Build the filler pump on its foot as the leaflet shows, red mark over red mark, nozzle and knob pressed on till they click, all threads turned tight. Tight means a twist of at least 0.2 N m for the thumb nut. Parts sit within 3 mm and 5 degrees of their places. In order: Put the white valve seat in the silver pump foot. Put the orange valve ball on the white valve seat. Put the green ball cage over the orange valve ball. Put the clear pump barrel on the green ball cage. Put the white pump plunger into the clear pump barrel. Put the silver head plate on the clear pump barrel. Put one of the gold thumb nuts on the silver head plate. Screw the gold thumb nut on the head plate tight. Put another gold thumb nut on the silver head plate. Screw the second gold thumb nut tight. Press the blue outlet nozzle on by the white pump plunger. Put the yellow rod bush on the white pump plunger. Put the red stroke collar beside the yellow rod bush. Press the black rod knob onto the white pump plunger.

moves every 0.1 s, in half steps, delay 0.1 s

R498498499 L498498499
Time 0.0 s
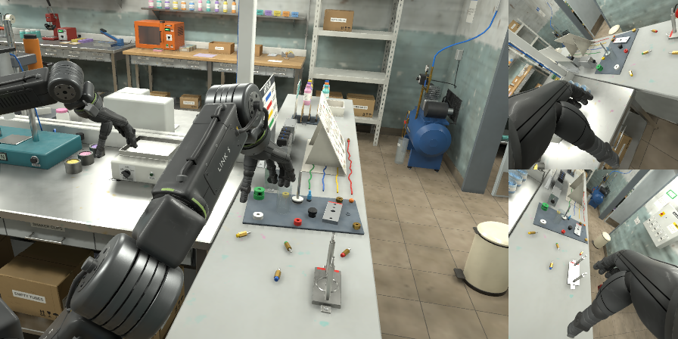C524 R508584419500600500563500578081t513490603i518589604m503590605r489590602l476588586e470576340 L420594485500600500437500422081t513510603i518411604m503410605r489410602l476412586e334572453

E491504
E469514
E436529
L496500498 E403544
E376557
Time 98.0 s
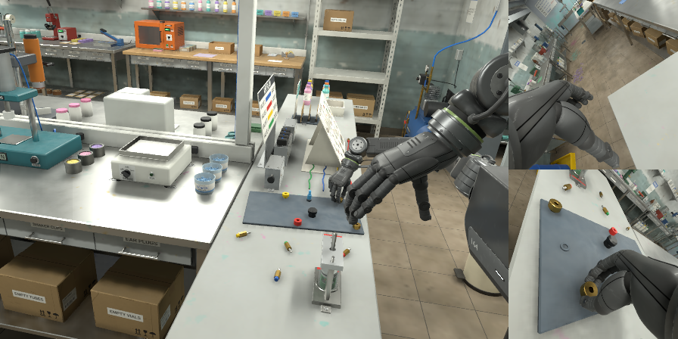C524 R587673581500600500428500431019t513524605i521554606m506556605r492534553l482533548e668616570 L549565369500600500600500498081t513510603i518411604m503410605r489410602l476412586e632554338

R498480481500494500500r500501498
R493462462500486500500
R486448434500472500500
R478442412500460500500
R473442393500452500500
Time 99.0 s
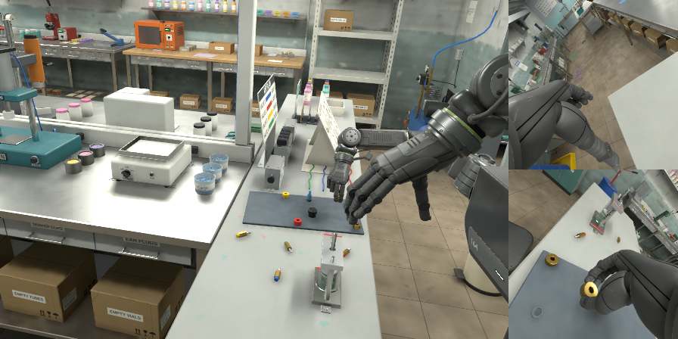C524 R579656551500600501465501406019t512523605i521554605m506555605r492535551l482533547e658611571 L549565369500600500600500498081t513510603i518411604m503410605r489410602l476412586e632554338

R471454375497454500500
R471456375500454500500
R471458375500454500500e400454478
R469460376498454501500
R469460376498452501500
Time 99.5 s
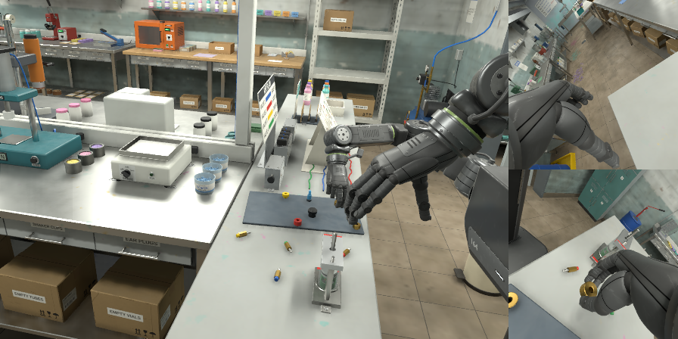C524 R572646524500600501500501400019t513523604i521554605m506555605r492535551l482533546e639604569 L549565369500600500600500498081t513510603i518411604m503410605r489410602l476412586e633554338

R471462375497452500500
R470466373497450500500
R470468373498450501500e386462425
R469474379498448501500e390462414
R474482388500450500500e403450406
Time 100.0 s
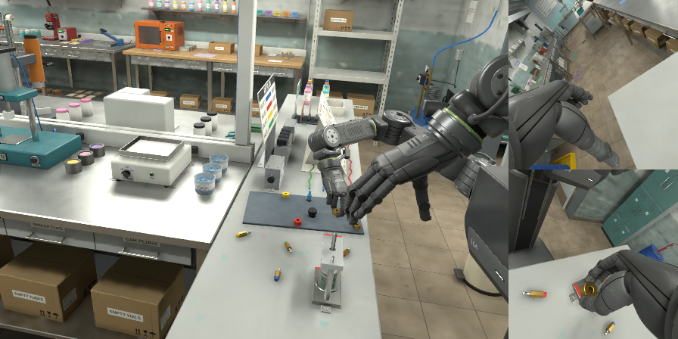C524 R565639499500600500534500406019t513523604i521554605m506555605r492535551l482533546e614594558 L549565369500600500600500498081t513510603i518411604m503410605r489410602l476412586e633554338

R478496409500458500500e424460415
R486506434498470501500e446480436
R494508464e470498465
Re489498486
R502502499
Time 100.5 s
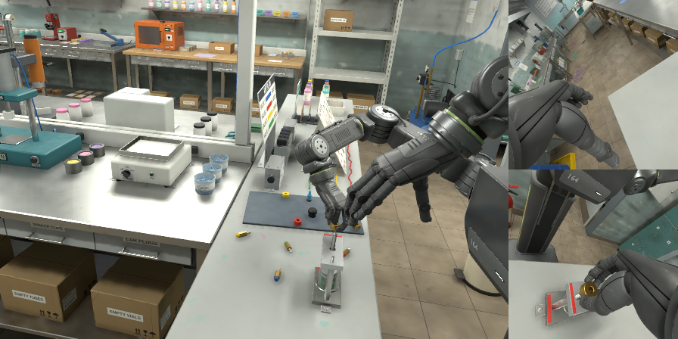C524 R560637478501600500562500422019t513523604i521554605m506555605r492535551l482533546e598587541 L548565368500600500600500498081t513510603i518411604m503410605r489410602l476412586e633554338

hold
Rt500506499
hold
hold
R503498503
